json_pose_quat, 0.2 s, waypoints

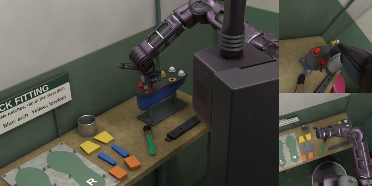R 469 81 161, 0 0 -100, 75 -66 0, 16, tips 13 20 105, 13 60 105, 6 38 53, -8 34 49, -18 34 44. Base. Camera -838 569 959, 82 -28 -50, -35 -93 -5
{"arm": {"position": [0.469, 0.081, 0.161], "rotation": [0.001, 0.910, 0.414, 0.000], "gripper": 0.016, "thumb": [0.013, 0.020, 0.105], "index": [0.013, 0.060, 0.105], "middle": [0.006, 0.038, 0.053], "ring": [-0.008, 0.034, 0.049], "little": [-0.018, 0.034, 0.044]}, "base": [0.000, 0.000, 0.000]}

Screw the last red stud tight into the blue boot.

{"arm": {"position": [0.470, 0.080, 0.160], "rotation": [0.001, 0.796, 0.605, 0.000], "gripper": 0.018, "thumb": [0.013, 0.018, 0.105], "middle": [0.005, 0.037, 0.060], "ring": [-0.009, 0.034, 0.055], "little": [-0.018, 0.034, 0.047]}}
